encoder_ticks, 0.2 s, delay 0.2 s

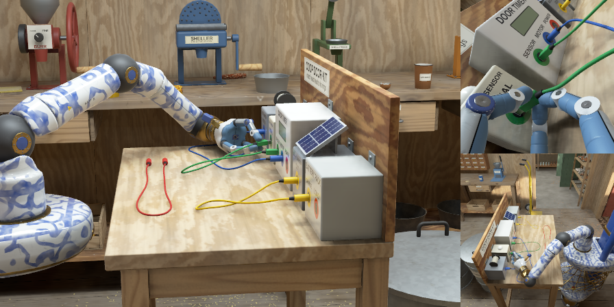R joints -39 64 0 64 -82 98 -59, 639 156 46, 47 -88 -3, -14 -4 -99, 6, tips 0 -15 146, 6 7 144, -5 7 143. Torso joints 406. Base. Camera 305 -1695 474, 14 96 -23, 99 -15 -1
1604,2781,2053,2781,1116,3158,1381,6,0,-15,146,6,7,144,-5,7,143,406,0,0,2048

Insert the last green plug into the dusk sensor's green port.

1591,2742,2049,2872,1074,3105,1428,6,0,6,134,-12,-7,129,11,-7,129,406,0,0,2048
